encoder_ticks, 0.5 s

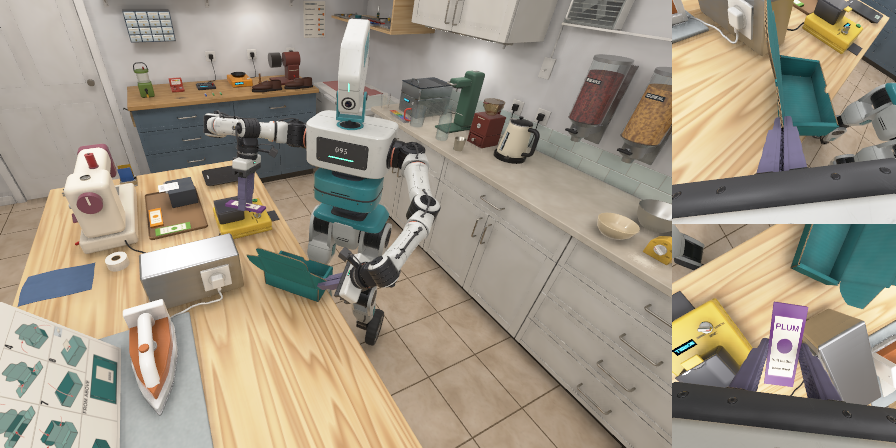R joints 105 55 -81 117 94 -99 -40, 440 -233 207, 25 -1 -97, 95 21 24, 47. L joints 83 24 -79 35 127 -94 -68, 585 131 110, -21 -71 -68, -94 -3 33, 2. Torso joints 397. Base. Camera 1253 421 874, -75 -29 -59, -39 92 4
3242,2670,1128,3377,3122,919,1597,47,2995,2319,1152,2446,3489,977,1276,2,397,0,0,2048

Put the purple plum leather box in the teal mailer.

3209,2374,1076,3239,3070,987,1848,37,2995,2318,1152,2446,3488,977,1276,0,396,0,0,2048
